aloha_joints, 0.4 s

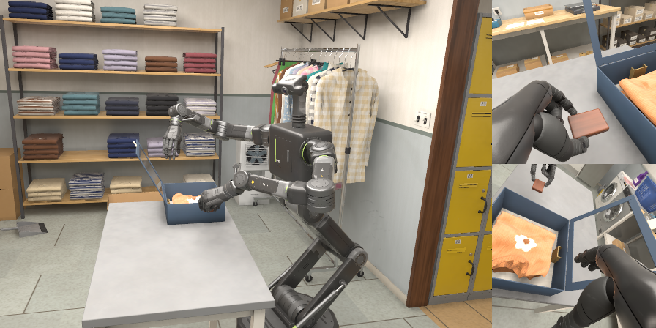R joints 79 67 -52 88 107 -85 -38, 480 -354 232, 0 1 -100, 50 87 0, 96, tips 15 -12 123, 21 105 124, 4 106 126, -13 106 121, -28 104 103. L joints 75 56 -82 120 54 -41 71, 469 90 113, -1 -52 -85, -97 21 -11, 23, tips 15 -20 125, 15 -71 125, 6 -44 66, -10 -41 59, -21 -41 53. Torso joints 272. Base. Camera 998 1548 713, -41 -87 -26, -91 42 4
[1.309, 0.983, -1.428, 2.087, 0.938, -0.712, 1.238, 0.24, 0.015, -0.020, 0.125, 0.015, -0.071, 0.125, 0.006, -0.044, 0.066, -0.010, -0.041, 0.059, -0.021, -0.041, 0.053, 1.380, 1.161, -0.915, 1.527, 1.869, -1.491, -0.667, 1.00, 0.015, -0.012, 0.123, 0.021, 0.105, 0.124, 0.004, 0.106, 0.126, -0.013, 0.106, 0.121, -0.028, 0.104, 0.103, 0.272, 0.000, 0.000, 0.000]

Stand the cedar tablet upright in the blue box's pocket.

[1.407, 0.925, -1.429, 2.086, 0.965, -0.762, 1.080, 0.08, 0.015, -0.025, 0.123, 0.015, -0.066, 0.124, 0.006, -0.045, 0.066, -0.010, -0.041, 0.060, -0.021, -0.040, 0.054, 1.380, 1.161, -0.915, 1.527, 1.870, -1.491, -0.667, 1.00, 0.015, -0.012, 0.123, 0.021, 0.106, 0.125, 0.004, 0.106, 0.126, -0.013, 0.107, 0.121, -0.028, 0.105, 0.102, 0.272, 0.000, 0.000, 0.000]
